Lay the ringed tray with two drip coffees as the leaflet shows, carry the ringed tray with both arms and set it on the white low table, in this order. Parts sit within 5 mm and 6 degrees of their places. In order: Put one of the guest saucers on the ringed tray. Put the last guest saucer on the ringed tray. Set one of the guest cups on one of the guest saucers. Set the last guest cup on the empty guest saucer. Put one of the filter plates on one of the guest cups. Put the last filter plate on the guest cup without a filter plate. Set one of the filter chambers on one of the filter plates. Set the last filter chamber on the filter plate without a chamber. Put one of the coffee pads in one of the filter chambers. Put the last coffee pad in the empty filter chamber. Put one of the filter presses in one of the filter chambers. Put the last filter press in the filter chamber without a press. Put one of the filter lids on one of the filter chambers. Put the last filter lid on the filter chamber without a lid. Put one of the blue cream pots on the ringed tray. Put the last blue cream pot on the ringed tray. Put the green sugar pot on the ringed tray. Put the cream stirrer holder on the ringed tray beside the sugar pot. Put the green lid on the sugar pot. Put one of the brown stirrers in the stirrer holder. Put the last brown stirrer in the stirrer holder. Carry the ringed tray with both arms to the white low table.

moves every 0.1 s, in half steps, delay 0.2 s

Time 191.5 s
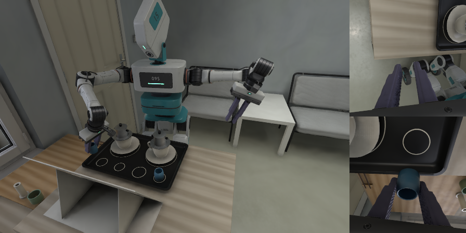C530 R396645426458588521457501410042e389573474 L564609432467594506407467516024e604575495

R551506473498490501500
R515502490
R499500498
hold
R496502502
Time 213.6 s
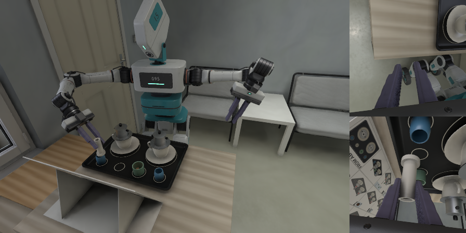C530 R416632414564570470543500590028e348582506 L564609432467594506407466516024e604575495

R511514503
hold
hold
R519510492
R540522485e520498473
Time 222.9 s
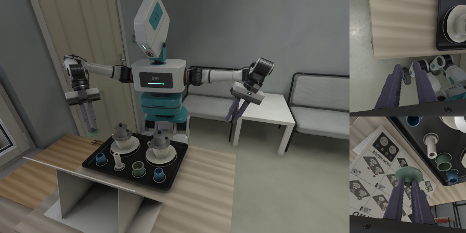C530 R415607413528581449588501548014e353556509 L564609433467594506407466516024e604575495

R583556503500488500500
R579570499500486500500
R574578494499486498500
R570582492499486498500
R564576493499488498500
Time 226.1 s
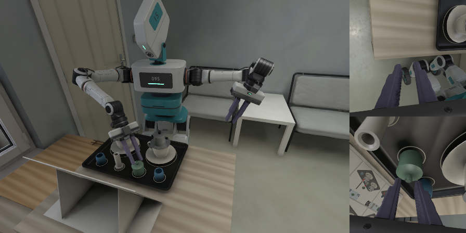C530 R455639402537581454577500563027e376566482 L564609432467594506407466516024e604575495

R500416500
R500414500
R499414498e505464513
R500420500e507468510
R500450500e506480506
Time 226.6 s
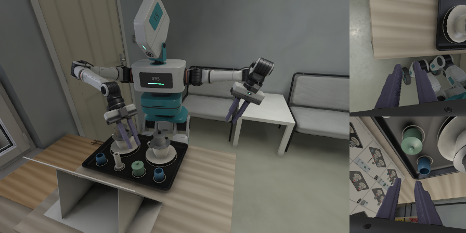C530 R455616402537581454577500563027e376557485 L564609433467594506407466516024e604575495

R500484500
hold
hold
B500500499
B500500489
B500500472
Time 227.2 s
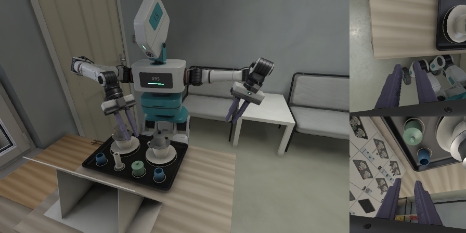C530 R455610402537581454577500563027e377555486 L564609432467594506407466516024e604575495

R497500499 L497500499 B500500457
R496500500 B500500452
L497500499 B500500458
L500500500 B500500474
hold
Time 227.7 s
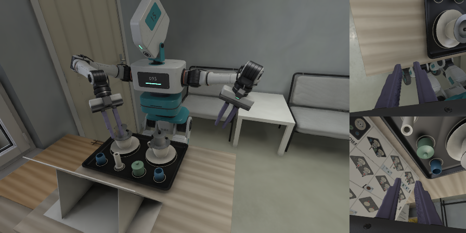C530 R434610407530581449586500552027e368555501 L545609421468594511410467529024e594575477

R504500499 L506500501
hold
L500500500
hold
hold
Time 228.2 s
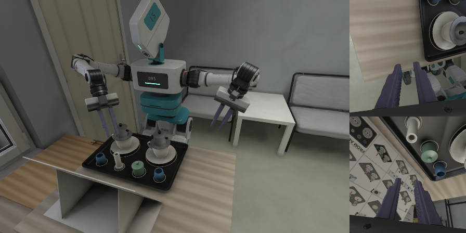C530 R433610407530581449586500550027e368555502 L544609420468594511411466530024e593575476

hold
R477516525499494498490
R453532551499488498500
R442544562497484500500
R443550564498484497500
R441552565498484497500
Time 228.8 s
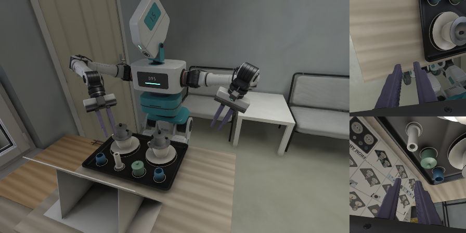C530 R426614415533580450583500555019e357559511 L544609420468594511411466530024e593575476

R440552566499484498500
R440552566499484498500
R441552565499484498500e462540572
R441552565499484498500
R441552568500484497500
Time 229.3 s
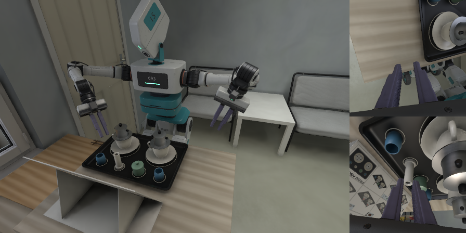C530 R409629433542578453574501567017e342572531 L544609420468594511411466530024e593575476

R440552566500482497500
R440550566499482498500
R440550566499484498500
R441552565499484498500
R441552565499484498500
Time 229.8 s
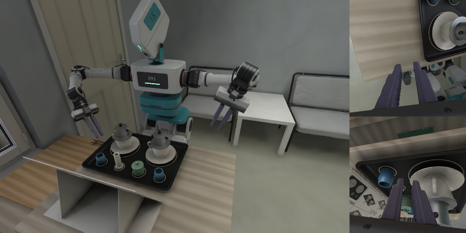C530 R393643451551576459563500578017e337583552 L544609420468594511411466530024e593575476

R440552566498484497500
R440552566499482496500
R440552566500482497500
R440550566499484498500
R441550568499484498500
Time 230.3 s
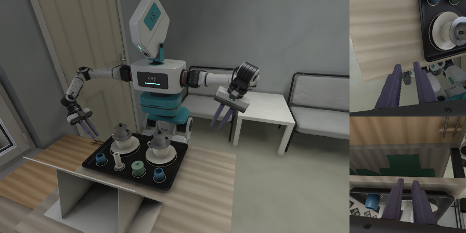C530 R376657470559573466550500587017e338588566 L544609420468594511411466530024e593575476

R441552568499484498500
R440552566499484498500
R438552567499484498500
R443548561500484497500
R466530538502490499500
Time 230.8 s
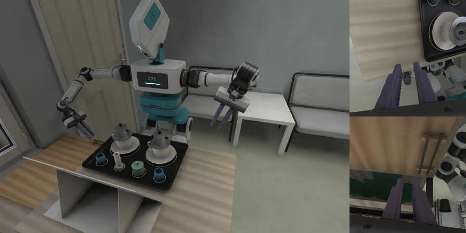C530 R359671488565571474536500593017e338590569 L544609420468594511411466530024e593575476

hold
hold
hold
R499500498
hold
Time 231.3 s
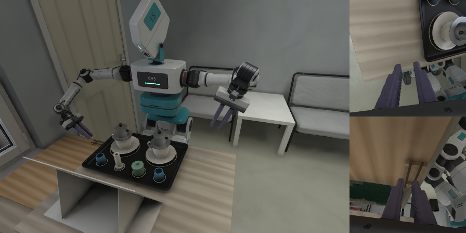C530 R353676495568571479531500595017e338591567 L544609420468594511411466530024e593575476

R514510495
R539526488500502500500e498496494
R547536489
R531538491498502501500
R518536497
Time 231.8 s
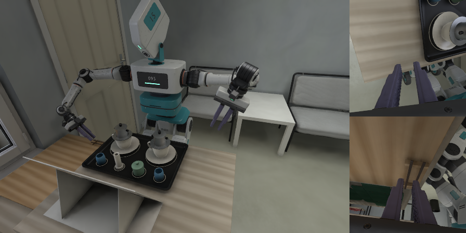C530 R360681493567571478531500595017e338591565 L544609420468594511411466530024e593575476

R507528500
R500518500
R499508498
R499502498
hold
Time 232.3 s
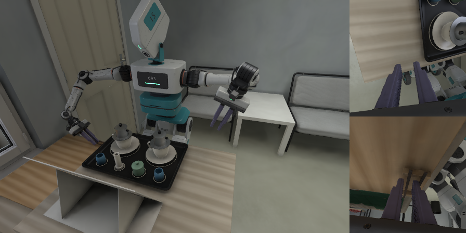C530 R362688493567571477532500595017e338593563 L544609420468594511411466530024e593575476

hold
R500500500500500500483
hold
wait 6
R502472499
R504442495502496503500
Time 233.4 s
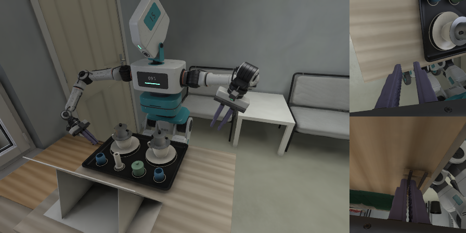C530 R362688493567571477532500595005e338593563 L544609420468594511411466530024e593575476

R509430483505486514500
R516428468505474524500
R517426459506468531500
R519426455507466532500
R519424455504466532500e497470437 Le500502500
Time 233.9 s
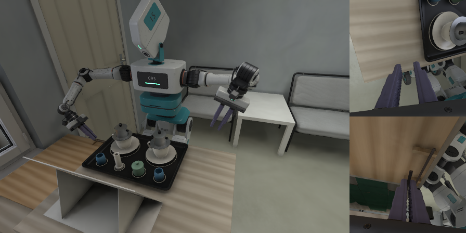C530 R364672488559580488519501598005e337588563 L544609420468594511411466530024e593575476

R518424454500466533500
R516424452497464532500
R518424451497464532500
R518422451494466532500
R517422449492466532500e520452437
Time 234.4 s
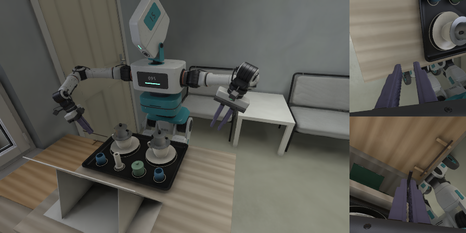C530 R369650475532595504485501599005e338579544 L544609420469594511411467530024e593575475

R515422448490466530500e525448438
R517424447489466531500e529450442
R524428446485466529500e529454450
R531436446483466528500e532454456
R539446445481466527500e533460457
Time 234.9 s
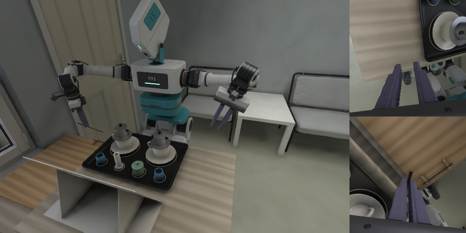C530 R374629460501600500454500589005e345566528 L544609420468594511411467530024e593575475

R547454444479468526500
R556462445478466524500
R563472444477466523500
R573482444474466522500
R580490444473466521500
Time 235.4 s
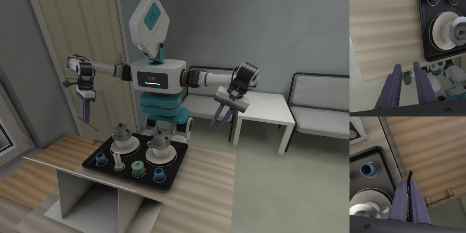C530 R387615445478595478428499569005e355556516 L544609420468594511411466530024e593575476

R586494444471466518500e538486464
R589496445471466515500e537486466
R589494445470466513500
R585494450471468512500
R552498470482480506500
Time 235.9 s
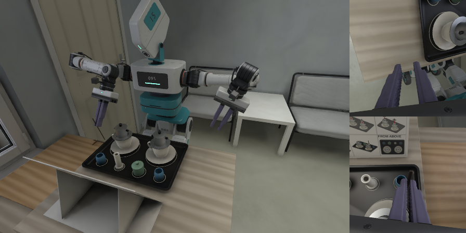C530 R410613429474581447410499543005e366553506 L544609420468594511411466530024e593575476

R516500491
R500500500
hold
R503500498500500500500
R518502484
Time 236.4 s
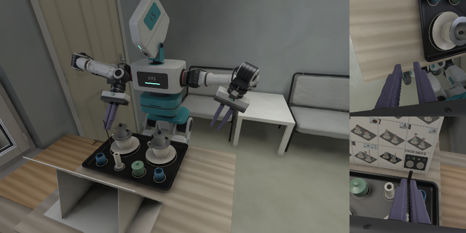C530 R419612424478573435405500532005e368553503 L544609420468594511411466530024e593575476

R536502468
R544502459
R540502460
R522504470
R504506479
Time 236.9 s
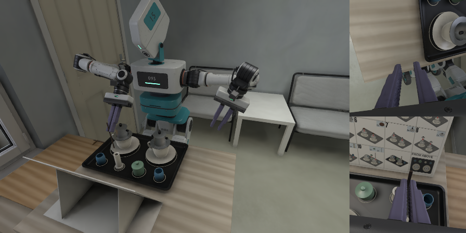C530 R427613417478574436405499532005e378554496 L544609420468594511411466530024e593575476

R496506485
R496508491
R499512496
R500516500
R501522502
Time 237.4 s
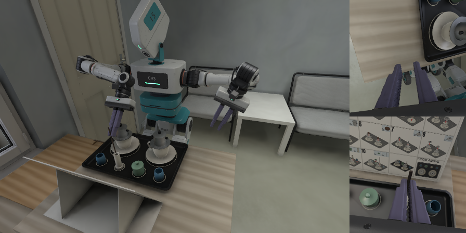C530 R428614412478573436405499532005e379556494 L544609420468594511411466530024e593575476

R500530500
R500542500
R500552500
R500556500
R500554500
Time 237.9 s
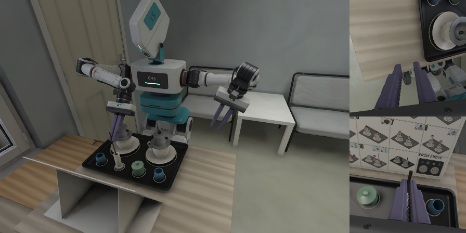C530 R428623412478573435405499532005e379560492 L544609420468594511411466530024e593575476

R500542500
R500528500
R501512502
R501504502
hold
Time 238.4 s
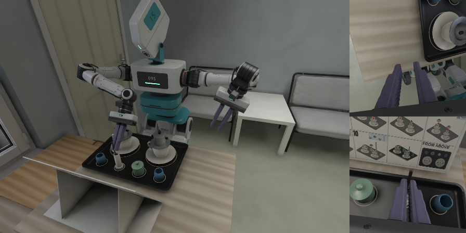C530 R428634412478573435405500532005e379565490 L544609420468594511411466530024e593575476

hold
R500502500502500499514
R500502500502500499511
hold
hold
hold
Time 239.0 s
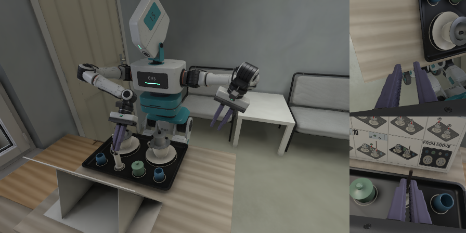C530 R428635412478573436405500531019e379565490 L544609420468594511411466530024e593575476

hold
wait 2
R506476521
R507456545502502499500
R483472553510512497500
R453506554520522493500
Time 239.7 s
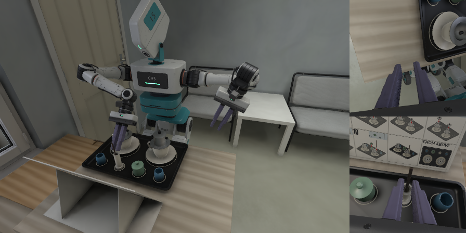C530 R429631415479574436405500532016e378562492 L544609420468594511411466530024e593575476

R429532555527530487500
R417544559532536483500
R414548558533538480500e452518532
R415548557531538478504
R417546556530538477500
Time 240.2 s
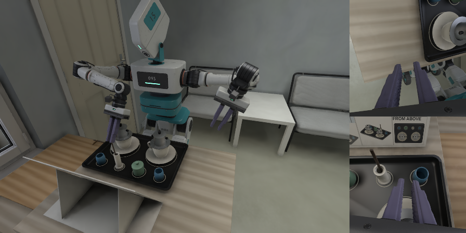C530 R413636431475588460416501555016e366564499 L544609420468594511411466530024e593575476

R418546558528538474500
R421544558525538473500
R426544562524538472497
R431542565520538470500
R437542566518538468500
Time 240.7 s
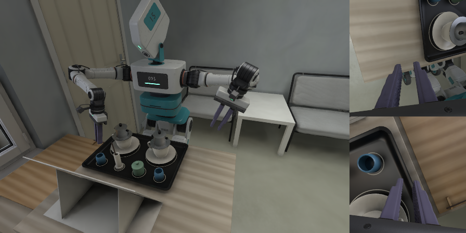C530 R390649447490599492442501581020e351574514 L544609420468594511411466530024e593575475

R444540571516538468500
R449540575513538467500
R453540576510536464500
R455540580508536464500
R458538580505538464500
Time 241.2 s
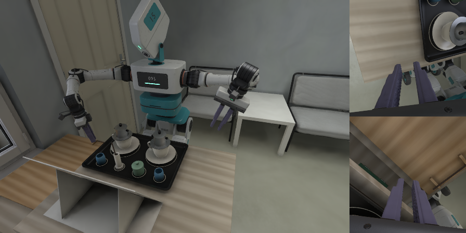C530 R374660467522598505475500597017e339584538 L544609420468594511411466530024e593575475

R457536578502538463500
R456536577500538464500
R456536577498536464500
R457536576495536464500
R458534570493534465500
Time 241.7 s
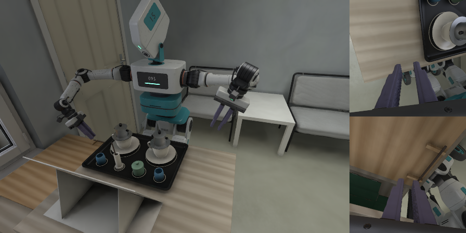C530 R362671489554584493512501599017e338589565 L544609420468594511411466530024e593575475

R472520542494522479500
hold
hold
hold
hold
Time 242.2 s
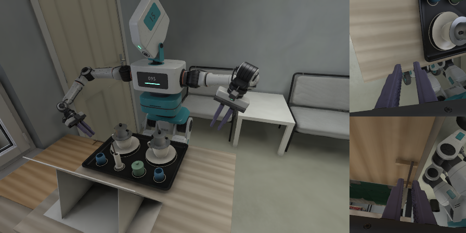C530 R355676501567571477532501595017e339590573 L544609420468594511411466530024e593575475

hold
R528516494502500499500
R553532490
R547540492
R525540496
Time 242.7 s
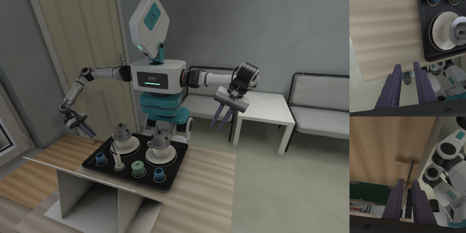C530 R361680499567570478531500595017e339590572 L544609420468594511411466530024e593575475

R509534498
R502526499
hold
R500504500501500502500
hold
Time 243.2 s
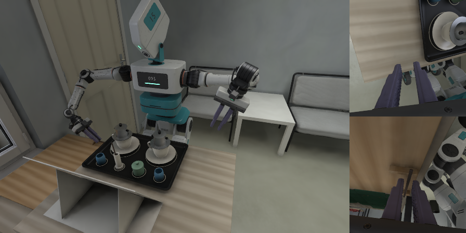C530 R364688499568570478531500595017e338593568 L544609420468594511411466530024e593575475

hold
R500500500500500500483
hold
hold
hold
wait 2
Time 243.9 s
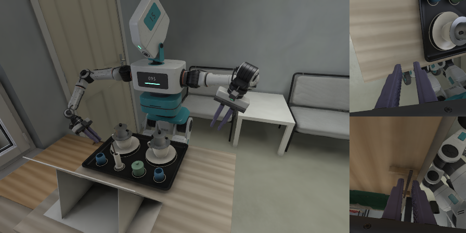C530 R364688498567571478531500595006e338593568 L544609420468594511411466530024e593575475

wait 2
R502470499
R504442495500496503500
R508430481503484513500
R514428466508474524500
R517426457509468531500e491484462
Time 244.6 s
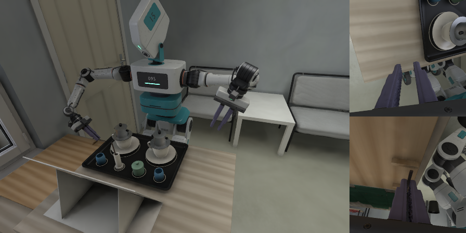C530 R364680498566573480529500596005e339590572 L544609420468594511411466530024e593575475

R518424454506466534500e491482449
R516424452503466533500e492480440
R516424452500466533500e499476433
R515424451498466534500e501468429
R515424451496466534500
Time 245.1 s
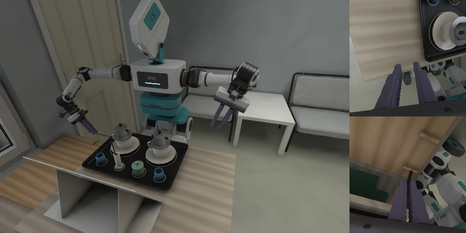C530 R369659485543590501499500600005e337585557 L544609420468594511411466530024e593575476

R515422448494466532500
R515422448493466533500
R516422445490468533500
R517424444486468531500
R522430443485466529500
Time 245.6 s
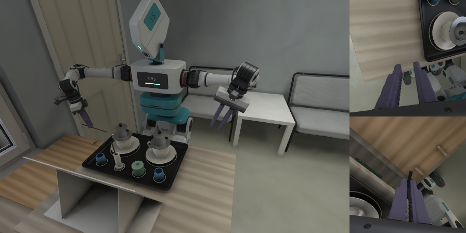C530 R373637471511599504467499594005e341574537 L544609420468594511411466530024e593575475

R529436442482466529500
R539446442482466529500
R546454442481466527500e533460454
R555464440477466525500e534464459
R563472441474466522500
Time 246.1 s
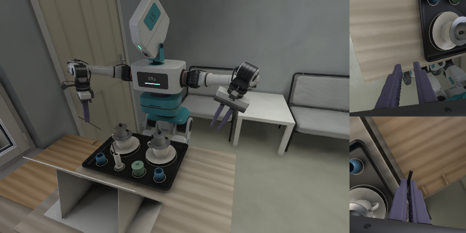C530 R381619455483598488438499579005e349563522 L544609420468594511411467530024e593575475

R573482441474466522500
R581490441473466521500
R583494441471466518500
R586494442469466516500
R588494440468466514500
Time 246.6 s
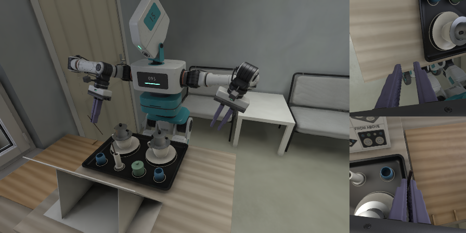C530 R401613438471586457416499555005e360558509 L544609420468594511411466530024e593575475

R584494446471468512500
R551496468482480506500
R516498491
R500500500499498498500
hold
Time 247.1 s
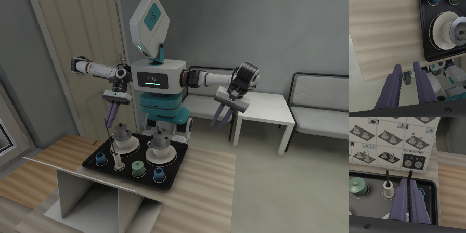C530 R420612426477570433405500532005e367558502 L544609420468594511411466530024e593575475

R502502496
R518504481e522494483
R534506466
R541504458
R540506460
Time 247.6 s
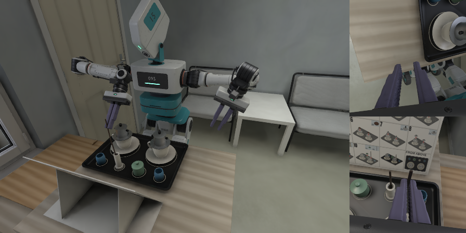C530 R422612423477570433405500532005e371557499 L544609420468594511411466530024e593575476

R523504467
R506504478
R497506487
R497510490
R498512494
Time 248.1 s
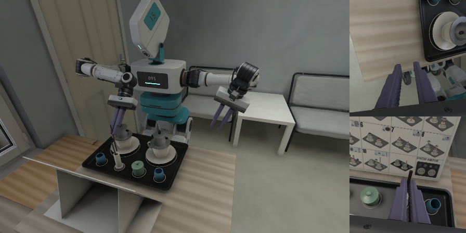C530 R429614415477570433405500532005e377559494 L544609420468594511411466530024e593575476

R499516498
R500522500
R500528500
R501540502
R501552502
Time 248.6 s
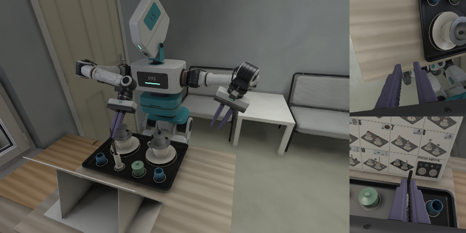C530 R429619413477570432405500532005e377562492 L544609420468594511411466530024e593575476

R500558500
R500554500
R500542500
R500528500
R500514500
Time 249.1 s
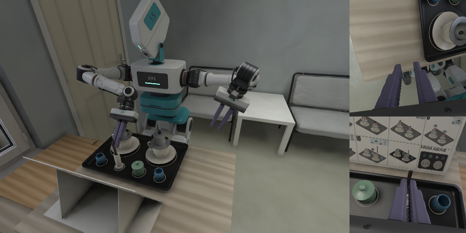C530 R429633414477570432405500532005e378568490 L544609420468594511411466530024e593575476

R500504500
hold
hold
R500504500500500500514
R500504500500500500511
hold
